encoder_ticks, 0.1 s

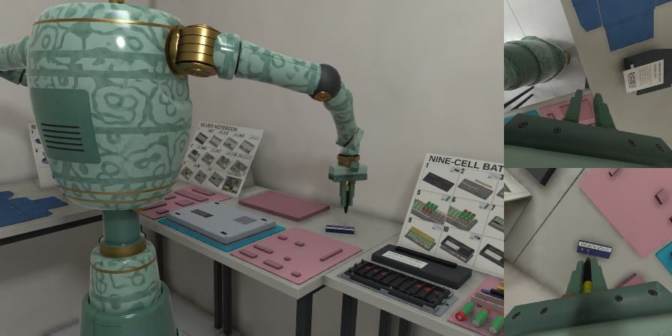R joints 75 55 -114 58 118 -62 -20, 458 -511 101, 0 -2 -100, -62 78 -1, 12. L joints 42 90 -71 131 90 -79 18, 264 386 199, 1 0 -100, 76 64 1, 22. Torso joints 467. Base. Camera -843 -793 506, 88 42 -22, 43 -90 1
2903,2674,756,2707,3394,1343,1817,12,2526,3068,1238,3535,3070,1153,2256,22,467,0,0,2048

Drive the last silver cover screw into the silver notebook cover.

2908,2677,755,2716,3391,1341,1823,0,2526,3068,1238,3535,3070,1153,2255,22,467,0,0,2048
